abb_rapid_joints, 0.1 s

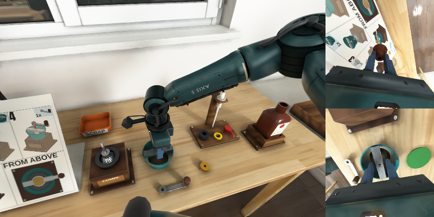R joints 105 15 -121 102 -79 61 -18, 411 -36 57, -1 1 -100, 99 13 -1, 34. L joints 118 91 -94 125 -91 110 -92, 327 432 251, 13 21 -97, -84 54 0, 23. Torso joints 384. Base. Head -8 41. Camera 113 -11 500, 75 -10 -66, -14 -99 0
T_ROB_R: MoveAbsJ [104.7,15.4,-121.1,101.7,-79.4,60.9,-18.1], vmax, fine, tool0;
T_ROB_R: g_MoveTo 33.7;
T_ROB_L: MoveAbsJ [118.2,91.2,-93.6,125.0,-90.9,110.4,-91.7], vmax, fine, tool0;
T_ROB_L: g_MoveTo 23.0;
Set_torso [384.2];
Set_base [0.0,0.0,0.0];
Set_head [-7.9,41.0];

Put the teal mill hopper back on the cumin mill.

T_ROB_R: MoveAbsJ [104.4,15.4,-121.3,101.6,-79.8,60.6,-17.9], vmax, fine, tool0;
T_ROB_L: MoveAbsJ [118.2,91.2,-93.6,125.1,-90.9,110.4,-91.6], vmax, fine, tool0;
T_ROB_L: g_MoveTo 0.0;
Set_base [-0.1,-0.1,0.0];
